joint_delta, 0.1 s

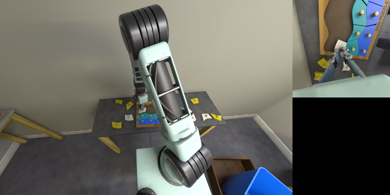R joints -28 37 -13 119 18 26 71, 429 119 70, 0 0 -100, -94 -33 0, 11. Torso joints 397. Base. Camera -5 127 741, 62 -6 -78, -10 -99 0

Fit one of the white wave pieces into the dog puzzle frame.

R500504502499502496500495 B500500500
